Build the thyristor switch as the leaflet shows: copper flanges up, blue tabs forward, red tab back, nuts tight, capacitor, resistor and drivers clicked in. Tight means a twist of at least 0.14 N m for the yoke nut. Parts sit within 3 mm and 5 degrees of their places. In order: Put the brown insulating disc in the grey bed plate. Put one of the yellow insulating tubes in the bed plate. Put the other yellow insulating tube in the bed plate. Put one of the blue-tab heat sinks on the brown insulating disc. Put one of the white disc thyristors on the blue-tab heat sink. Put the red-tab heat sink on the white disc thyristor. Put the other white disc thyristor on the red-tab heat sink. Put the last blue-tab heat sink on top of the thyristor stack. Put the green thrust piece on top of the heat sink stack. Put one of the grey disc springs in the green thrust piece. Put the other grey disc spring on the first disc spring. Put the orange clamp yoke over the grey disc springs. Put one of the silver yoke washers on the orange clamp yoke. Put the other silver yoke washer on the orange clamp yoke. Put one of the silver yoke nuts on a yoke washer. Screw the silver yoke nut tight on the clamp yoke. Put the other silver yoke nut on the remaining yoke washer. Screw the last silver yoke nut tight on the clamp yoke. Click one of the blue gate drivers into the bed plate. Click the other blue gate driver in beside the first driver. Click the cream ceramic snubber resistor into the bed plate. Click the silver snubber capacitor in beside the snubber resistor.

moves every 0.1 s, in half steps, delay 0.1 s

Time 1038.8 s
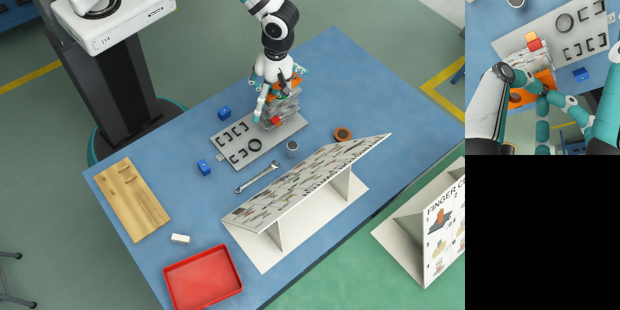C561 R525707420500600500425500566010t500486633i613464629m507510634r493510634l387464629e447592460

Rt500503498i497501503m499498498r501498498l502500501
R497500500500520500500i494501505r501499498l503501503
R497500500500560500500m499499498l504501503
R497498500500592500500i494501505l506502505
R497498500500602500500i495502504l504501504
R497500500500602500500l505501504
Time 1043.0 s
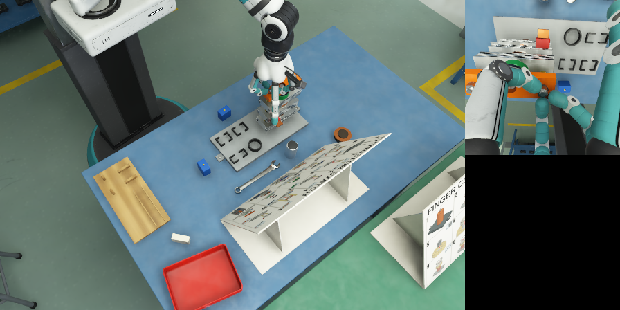C561 R525707420500600500403500525016t500484633i603467637m510513633r490512632l397466637e447592460

Ri508497494l492498494
Ri507498494l493498495
Ri505498496r500501501l495499496
R497498500500494500500i503499497
R497498500500456500500l499500499
R497498500498416499500
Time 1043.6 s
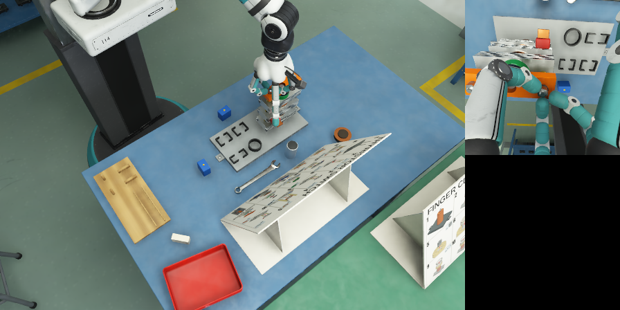C561 R525707420500600500403500523016t500484633i612464630m510514633r490513633l388464630e447592460

R497498500498400499500
R497498500500398500500l498499498
R497498500500398500500
R497498500500396500500
R497498500500396500500l499500499
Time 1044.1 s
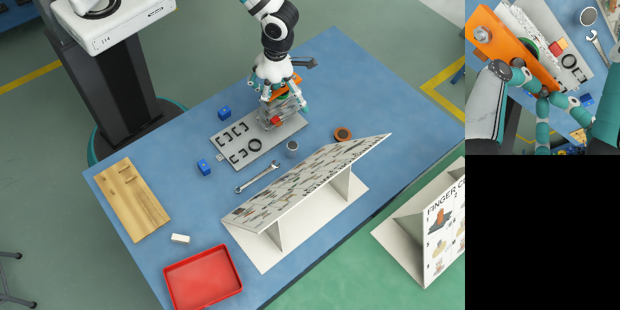C561 R525707420500600500428500431016t500484633i612464629m510514633r490513633l387463629e447592460

R497498500500398500500
R496498499500398500500
R496498499500396500500
R497498500500396500500
R497496500500398500500
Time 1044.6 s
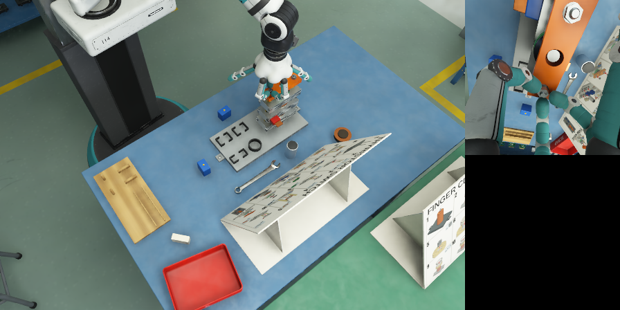C561 R525707420500600500519500402016t500484633i612464629m510514633r490513633l387463629e447592460

R497496500500398500500
R497498500500396500500
R497498500500396500500
R497498500500398500500
R497498500500398500500
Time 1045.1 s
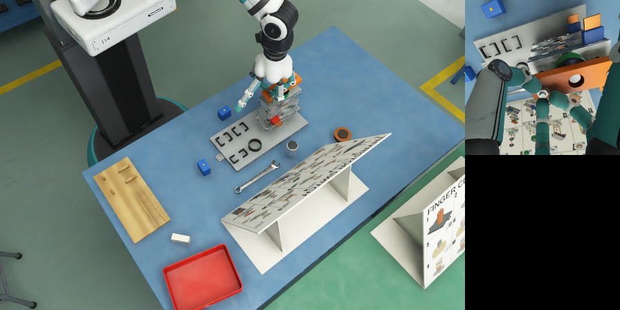C561 R525707420500600500592500462016t500484633i612464629m510514633r490513633l387463629e447592460

R497498500500398500500
R497498500500396500500
R497498500500396500500
R497498500500398500500
R497498500500398500500
